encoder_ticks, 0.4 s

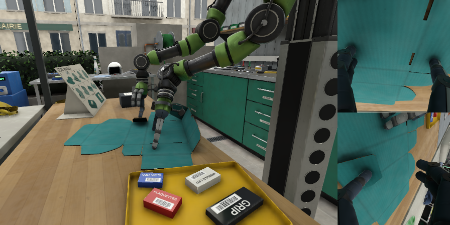R joints -3 22 52 10 -71 -82, 587 -69 81, 11 76 -65, 9 64 76, 79, tips 0 -49 145, 12 47 147, -12 47 147. L joints -29 12 58 -41 -80 -47, 509 81 18, 26 -4 -96, 4 100 -3, 126, tips 0 75 146, 12 -73 147, -12 -74 147. Torso joints 808. Base. Camera 491 754 316, -5 -96 -29, -100 5 -2
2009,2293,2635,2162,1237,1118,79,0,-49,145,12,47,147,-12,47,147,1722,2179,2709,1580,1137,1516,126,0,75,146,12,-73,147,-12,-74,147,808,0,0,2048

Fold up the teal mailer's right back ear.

1957,2347,2533,2089,1269,1141,78,0,-48,146,12,48,147,-12,48,147,1723,2183,2682,1575,1155,1526,116,0,64,149,12,-52,152,-12,-74,147,807,0,0,2048
